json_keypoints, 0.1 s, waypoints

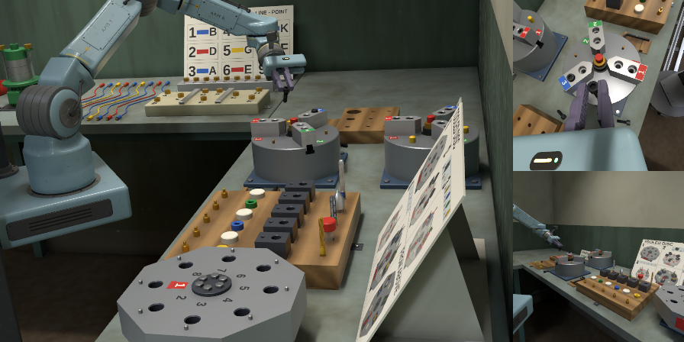R 606 -68 191, -16 -81 -57, -99 15 7, 15. Base. Camera -166 -1643 622, 37 86 -35, 90 -43 -9
{"arm": {"points": [625.5, 29.4, 258.7, 623.0, -70.1, 189.4, 588.7, -65.0, 192.0]}, "base": [0.0, 0.0, 0.000]}

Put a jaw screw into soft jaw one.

{"arm": {"points": [582.4, 28.1, 246.3, 573.3, -84.0, 203.1, 553.1, -80.5, 203.4]}}
